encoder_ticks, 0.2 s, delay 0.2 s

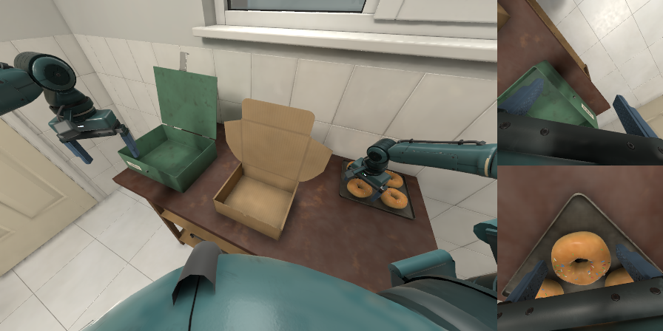R joints 91 76 -122 88 78 -58 92, 404 -539 25, 5 -20 -98, 96 27 -1, 107. L joints 95 46 -86 83 92 -97 37, 529 274 248, 0 0 -100, 0 100 0, 110. Torso joints 482. Base. Head -13 45. Camera 109 -18 552, 69 -16 -71, -22 -97 0
3078,2916,655,3044,2935,1384,3095,107,3124,2570,1068,2989,3098,939,2470,110,482,0,0,2048,1901,2559

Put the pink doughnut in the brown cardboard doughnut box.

3073,2912,653,3039,2935,1392,3096,77,3124,2570,1068,2988,3098,939,2470,110,482,0,0,2048,1902,2559
